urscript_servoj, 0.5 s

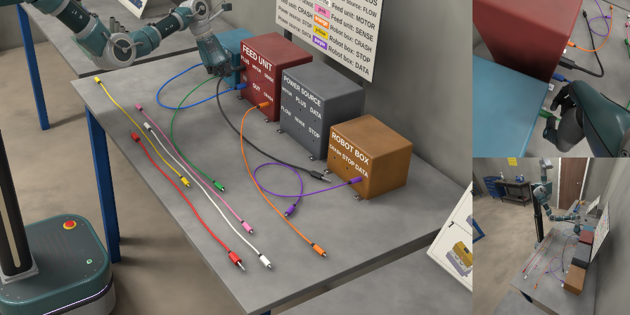R joints 35 9 -27 69 -4 -92 121, 641 -156 58, 32 24 -92, -5 -96 -27, 4, tips 16 33 105, 18 59 107, 7 45 63, -10 44 56, -22 42 51. Torso joints 808. Base. Camera -224 -1772 989, 40 72 -57, 87 -49 0
servoj([0.6032, 0.1601, -0.4781, 1.2068, -0.0711, -1.6134, 2.1093])
rq_move(245)
set_thumb([0.016, 0.033, 0.105])
set_index([0.018, 0.059, 0.107])
set_middle([0.007, 0.045, 0.063])
set_ring([-0.010, 0.044, 0.056])
set_little([-0.022, 0.042, 0.051])
set_torso([0.808])
set_base([0.000, 0.000, 0.0000])

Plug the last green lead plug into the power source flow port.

servoj([0.3613, 0.2151, -0.3397, 1.7294, -0.2289, -2.0102, 2.1954])
rq_move(220)
set_thumb([0.017, 0.027, 0.106])
set_index([0.017, 0.067, 0.107])
set_middle([0.007, 0.044, 0.074])
set_ring([-0.010, 0.041, 0.064])
set_little([-0.021, 0.040, 0.056])
set_base([0.000, 0.000, -0.0003])
